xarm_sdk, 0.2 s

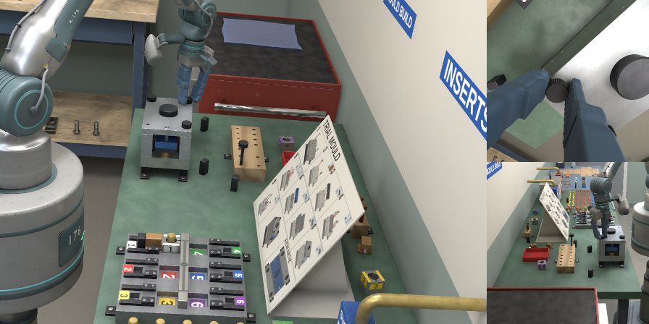R 282 503 155, -6 -6 -100, -72 -69 9, 23. Base. Camera 658 -1260 967, -10 87 -48, 98 17 11
arm.set_servo_cartesian([282.4, 502.5, 155.0, 175.1, -0.2, -46.4])
arm.set_gripper_position(220)
base.move(0.0, 0.0, 0.0)

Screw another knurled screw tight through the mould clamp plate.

arm.set_servo_cartesian([279.5, 509.4, 155.7, 174.8, 0.2, -76.4])
arm.set_gripper_position(0)
base.move(0.0, 0.1, 0.0)
